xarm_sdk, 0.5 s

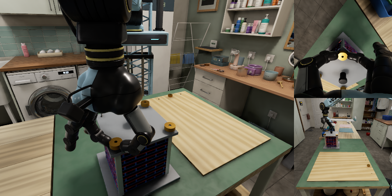R 958 -29 175, 0 1 -100, -43 -90 0, 22, tips 0 -25 158, 30 97 176, 0 21 160, -30 99 175. Base. Camera 1213 17 413, -89 7 -44, 7 100 1
arm.set_servo_cartesian([957.8, -28.9, 175.2, -179.8, 0.3, -25.6])
arm.set_gripper_position(123)
arm.move_thumb(0.0, -24.8, 157.6)
arm.move_index(30.3, 97.1, 175.8)
arm.move_middle(0.0, 20.6, 159.7)
arm.move_ring(-30.3, 98.6, 174.9)
base.move(0.0, 0.0, 0.0)

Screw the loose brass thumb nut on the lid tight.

arm.set_servo_cartesian([958.1, -28.3, 174.9, -179.9, 0.3, 10.2])
arm.set_gripper_position(151)
arm.move_thumb(0.0, -28.3, 157.8)
arm.move_index(30.3, 96.7, 176.0)
arm.move_middle(0.0, 23.8, 159.7)
arm.move_ring(-30.3, 99.2, 174.8)
